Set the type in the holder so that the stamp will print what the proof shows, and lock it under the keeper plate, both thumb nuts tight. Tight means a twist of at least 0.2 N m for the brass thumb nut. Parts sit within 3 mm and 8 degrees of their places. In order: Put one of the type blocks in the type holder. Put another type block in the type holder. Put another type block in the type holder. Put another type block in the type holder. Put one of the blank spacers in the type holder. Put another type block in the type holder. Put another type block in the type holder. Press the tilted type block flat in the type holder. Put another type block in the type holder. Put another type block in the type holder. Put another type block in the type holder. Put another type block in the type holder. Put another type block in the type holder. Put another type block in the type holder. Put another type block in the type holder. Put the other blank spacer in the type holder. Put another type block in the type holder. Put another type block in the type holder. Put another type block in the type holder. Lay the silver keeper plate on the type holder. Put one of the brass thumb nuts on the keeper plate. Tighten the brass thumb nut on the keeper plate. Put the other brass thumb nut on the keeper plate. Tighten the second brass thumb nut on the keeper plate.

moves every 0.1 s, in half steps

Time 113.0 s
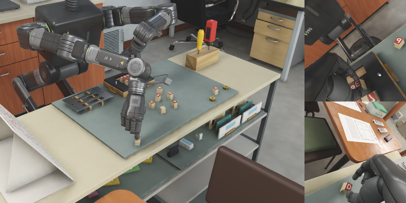C532 R498683494500600500488500401015t515526624i515568626m506544574r490541566l478540560e432634560 L489680605509599491571487430006t515468624i516440625m507455563r490457556l478458551e525629661

L496502502505500503500
L501500498513500510500
L503500495516500517500
L503502495513500513500
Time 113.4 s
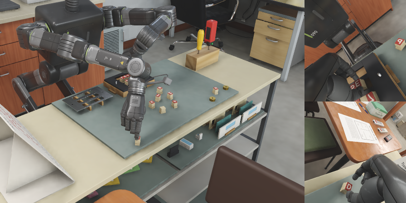C532 R498683494500600500488500401015t515526624i515568626m506544574r490541566l478540560e432634560 L489680605501600499571499430006t516468624i516440625m507455563r490457556l478458551e525632658

L500502496507500507500
hold
hold
hold
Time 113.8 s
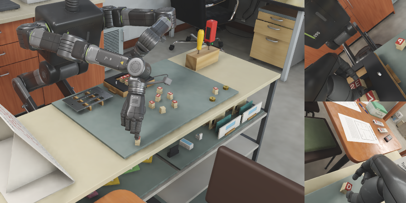C532 R498683494500600500488500401015t515526624i515568626m506544574r490541566l478540560e432634560 L489681604499600501571501430006t516468624i516440625m507455563r490457556l478458551e524633657

R495514504500498500500t500503500i499496500 L499500502t501490497i502510497
R495528504t500505500i500494500 Lt500497499i500503499
R496526502500498500500i500494500 Lt500501500i500499500
R496512502t500504500i501495500 Lt500501500i500499500
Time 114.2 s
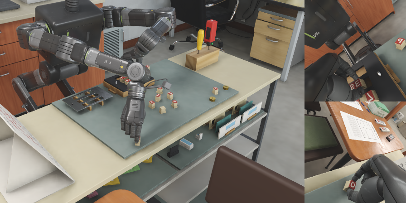C532 R498688494500600500490500401008t515530624i515563626m506544574r490541566l478540560e431636558 L489681604499600501571501430008t516470624i515438625m507455563r490457556l478458551e524633657

Rt500504500 L498498503t500502500i500498500
Rt501504499i501494498 L495496504t500502500i500498500
Rt501510497i501488496m500500497r500500497l500500498 L495490504t500504500i499496500e498492499
R496492502t501514495i502484494l501500497 L496482502t500502500i500496500m500500502r500501502l500501501e497486498
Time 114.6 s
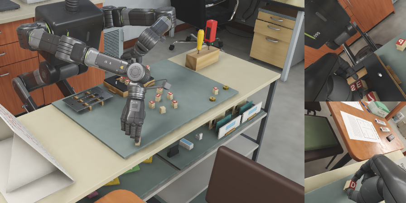C532 R498688494500600500490500401006t515531624i515560625m506544573r490541564l478540558e431636558 L489680605499600501571501430013t516473624i515435625m507455563r490457556l478458551e524633657

R496470502m500500497r500500497 L498468503t500502500i500497500m500502506r500504504l501503503
R497446505500498500500t502516495i503484495m500500497r500500497l501501498 L502458504499498502500m500501504r500501505l500501504
R498446515500488500500m500500497r500500497l500500498 L519468511493490507500m499501507r500501503l500501503
R496462526500476500500m500500497r500500497l500500498 L540486519486480512500r500499505l501500505
